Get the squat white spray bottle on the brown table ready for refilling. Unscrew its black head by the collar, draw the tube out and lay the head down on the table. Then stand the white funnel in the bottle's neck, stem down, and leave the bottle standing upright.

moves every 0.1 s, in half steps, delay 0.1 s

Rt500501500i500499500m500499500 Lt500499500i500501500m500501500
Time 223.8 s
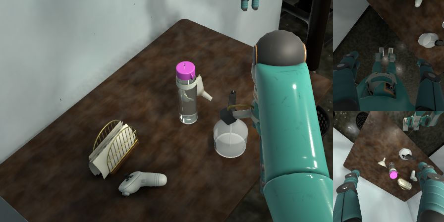C548 R535637468499600500503500400126t500425646i512574647m488574647e604607481 L532663369500600500497500600126t500575645i512426647m488426647e535617294

R498508494500494500500t500509500i500491500m500491500 L501506504505506506500t500498501
R495520485500488500500t500512500i500488500m500488500 L499516511512516514500t500490504i500508503m500508503
R494534478500480500500t500511500i500489500m500489500 L497524515518524521500t500496500i500504500m500504500
R494542471500474500500t500508499i500490499m500490499 L497530521526532527500t500493502i500506502m500506502
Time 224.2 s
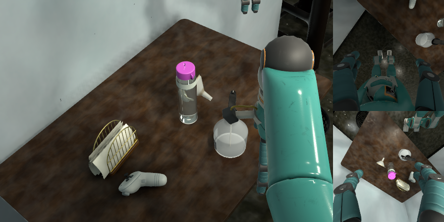C548 R534642466499600500511500401109t500436646i512562647m488562647e603608483 L532667371491599508508492599120t500569648i512431648m488431648e535619291

R494546468500470500500t500507500i500489500m500489500 L497534524529536530500t500485503i500512503m500512503
R492546467500470500500t500506500i500489500m500489500 L497536524529536530500t500500499i500501500m500501500
R491546468499472498500t500506500i500488500m500488500 L497536524529534530500t500493501i500506501m500506501
R492546470499472498500t500507500i500489500m500489500 L497536524529534530500t500510496i500492497m500492497
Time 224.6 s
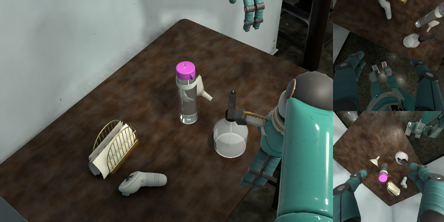C548 R533652459500600500533500405088t500444646i512549647m488549647e600612485 L531674377474590534538477590109t500563648i512437649m488437649e533627283

R492546470500470500500t500508500i500489500m500489500 L497536524529536530500i500494497m500494497
R491546468500470500500t500508500i500495500m500495500 L497536524529536530500e496552459
R491548468500470500500t500509500i500495500m500495500e489504502 L495538525529536530500e499562462
R492546470498472501500t500509500i500495500m500495500e480512504 L494538526529536530500
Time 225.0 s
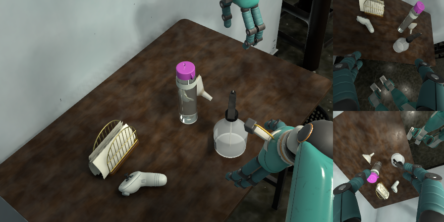C548 R531662452500600501553501415070t500453646i512540647m488540647e596614486 L530681383468573560566472569121t500570646i512431647m488431647e532639274

R492546470498472501500t500509500i500496500m500496500 L494548529529534530500
R491546468499470498500t500502499i500495499m500495499 L492562536529534530500
R492546467499470498500t500511498i500489498m500489498 L493574541526532527500
R492546467498472501500t500503500i500497500m500497500 L491578542525530526500
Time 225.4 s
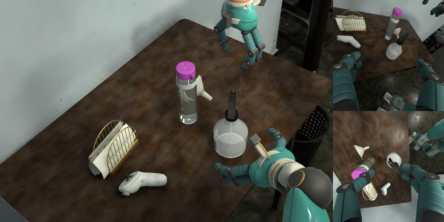C548 R529672445501600500571500429055t500462645i512533646m488533646e592614485 L529694391473552581587477544122t500570645i512431646m488431646e532661270

R492546470498472501500i500503501m500503501 L493580543522528526500
R494546471500470500500 L493582543521526524500e526628509
R492546470498470501500 L491584545521526521500e534630515
R491546468498472501500t500499500 L490584543521526521500e532608522
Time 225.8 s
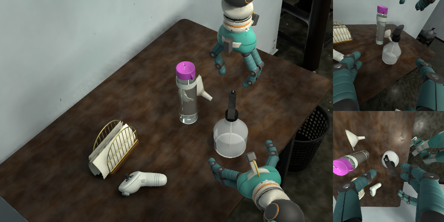C548 R527683438500600500585500447055t500464646i512536647m488536647e587611481 L528712401484534593597488521122t500570645i512431646m488431646e537687272

R493538474498476501500 L492570536520520520500e522570526
R494528481498482501500 L494552526513514515500e511538522
R497518487500488500500 L497534518509510511500e503518519
R498514491500492500500 L498522513505508506500e499508514
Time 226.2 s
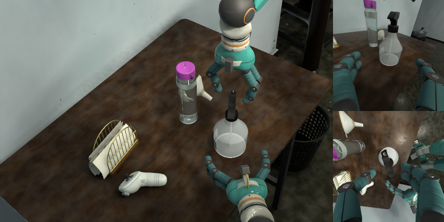C548 R526690434500600501592500460056t500463646i512536647m488536647e582609477 L527723408492522597600499508122t500570645i512431646m488431646e540697276

L498514507503504503500e499504508
R499502498
hold
hold
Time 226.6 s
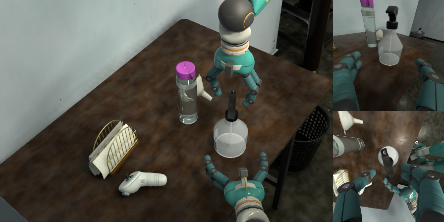C548 R525691433500600500592500461056t500463646i512536647m488536647e581609477 L527725408494521598600500506122t500570645i512431646m488431646e540698278

R500502500t500501500i500499500m500499500 L500500503t500499500i500502500m500502500
R501510502t500505500i500495500m500495500 L500510518t500496501i500503501m500503501
R501520502 L499520538t500486503i500510503m500510503
R498528501t500502500i500499500m500499500 L500530555t500496501i500502501m500502501
R497532503t500506499i500495499m500495499 L498534565t500490502i500509502m500509502
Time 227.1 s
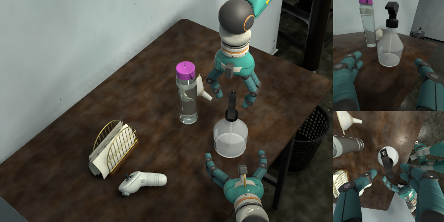C548 R525693433500600500592500461048t500467646i512532647m488532647e580609477 L527728414494521598600500506109t500563647i512436648m488436648e539701285

R500534503t500501500i500499500m500499500 L498532571500500500500t500504498i500499498m500499498
R500534503t500506499i500495499m500495499 L496524572t500497500i500502500m500502500
R498530501t500499500i500499500m500499500 L497514564t500487501i500510501m500510501
R500524500t500499500 L496506551t500503499i500498499m500498499
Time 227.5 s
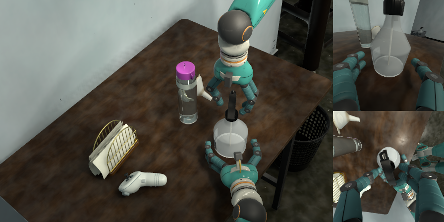C548 R525701433500600500592500461042t500471645i512529646m488529646e577610475 L527734429494521598600500506105t500561647i512439648m488439648e539705301

R500514500i500501500m500501500 L498502528
hold
L500500500
hold
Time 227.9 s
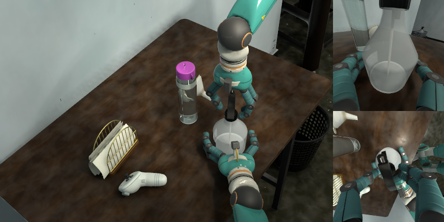C548 R525703434500600500592500461044t500469645i512530646m488530646e577610475 L526734435494521598600500506110t500564646i512437647m488437647e540705305

R500502500 Lt500492500i500504500m500504500
R500510500 Lt500486500i500512500m500512500
R500518500e492512507 Lt500488500i500512500m500512500
R500518500e491518511 Li500512500m500512500
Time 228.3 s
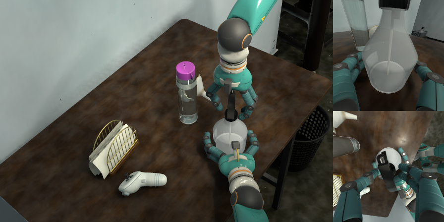C548 R525705433500600500592500461044t500469645i512530646m488530646e576611475 L527734435494521598600500506089t500553646i512446647m488446647e540705305

R500516500e494514508 Lt500497500i500512500m500512500
R500512500e494506502 Lt500497500i500505500m500505500
R500508500 Lt500506500i500500499m500501500
Lt500492501i500507500m500507500
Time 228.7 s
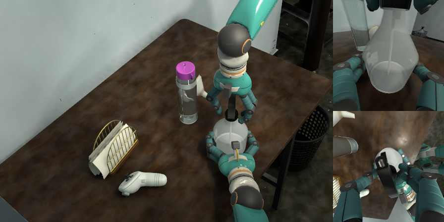C548 R525708433500600500592500461044t500469645i512530646m488530646e574613476 L526734435494521598600500506084t500554646i512453646m488452647e540705304

Lt500479499i500516499m500516499
Lt500468497i500523498m500522498
Lt500471497i500523498
Lt500468495i500528496m500527496
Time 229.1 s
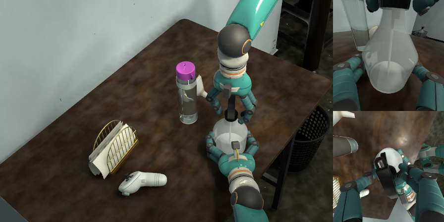C548 R525708434500600500592500461044t500469645i512530646m488530646e574613476 L527734435494521598600500506079t500550646i512454646m488453647e540705304

Li500529496m500528496
Rt500504500i500496500m500496500
Rt500511500i500488500m500488500 Lt500470496
R500498500t500511500
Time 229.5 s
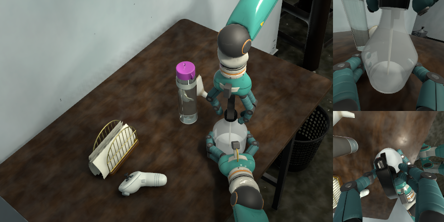C548 R525708434500600500592500461036t500473645i512526646m488526646e574613476 L527734435494521598600500506079t500550645i512454646m488453647e540705305

Rt500502500i500499500m500499500
Rt500507497i500496498m500495498
Rt500518493i500489496m500486495
Rt500527487i500480492m500478491
Rt500525489
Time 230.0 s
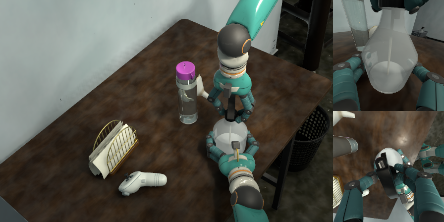C548 R525708434500600500592500461024t500479644i512519645m488522646e574613476 L527734435494521598600501506079t500550645i512454646m488453647e540705304

Rt500524490i500484494m500479493
Rt500518493i500488496m500484495
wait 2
R500498500500476500500
R498498501500450500500
R497500500500426500500t500520493i500487496m500483495 Lt500471496i500528496m500527496
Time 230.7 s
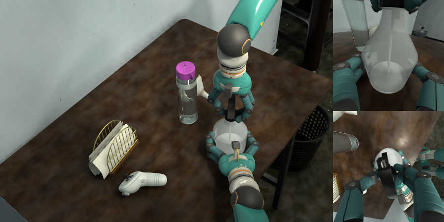C548 R525708434500600500598500478024t500479644i512517645m488522646e574614477 L526734435494521598600501506079t500550645i512454646m488453647e540705304

R496498498498416501500t500522491i500487496m500480493
R499498498498428501500t500524489i500487495m500477491
R500500500500448500500t500525488i500490496m500474490
R502500499500466500500t500522490i500496499 Lt500471497i500526497m500525497
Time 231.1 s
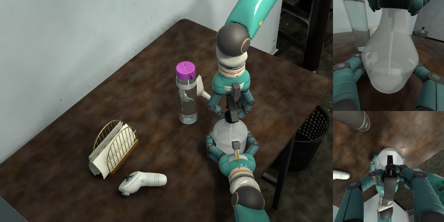C548 R524708434500600500596500528017t500482644i512508642m488523647e574616479 L526734434493520598600501507079t500551645i512455646m488454646e540706304

R500500497500476500500t500520491i500499500m500475490
R503500497500486500500t500519492i500502501m500478492 Lt500472497i500524497m500523497
Rt500518492m500480492
Rt500517493i500502501m500478492 Lt500473498
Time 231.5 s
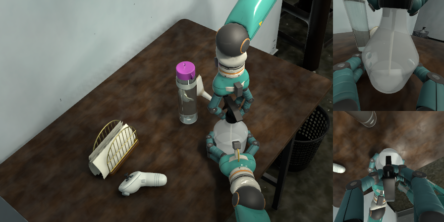C548 R524708434500600500593500537017t500482644i512509643m488523647e574616479 L526734434492520598600501508079t500551645i512455646m488454646e541707304

Rm500476491 Li500523498
Rt500512495m500482494
Rt500504499m500494499 Lt500473498m500522498
Rt500499500m500501500
Rt500498500i500502500m500502500
Rt500497500i500503500m500504500
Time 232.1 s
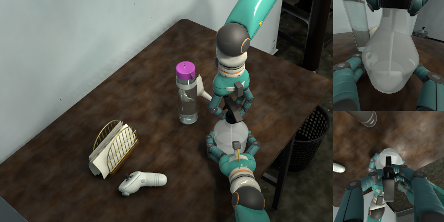C548 R524708434500600500593500538021t500480644i512511644m488525647e574616479 L527734434493520598600501507079t500551645i512455646m488454646e540706304

Rt500497500i500504500m500505500
Rt500492501i500514502
Rt500491501i500514502m500502500
Rt500491501i500514502 Lt500472497i500524497m500523497
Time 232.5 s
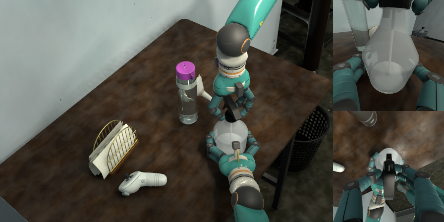C548 R525708433500600500592500538035t500473645i512522646m488529647e574616479 L526734435494521598600500506079t500551645i512455646m488454646e540705304

Rt500497501i500507501
Lt500471497i500525496m500524497
R499500498t500502500
R500500497 L500500500
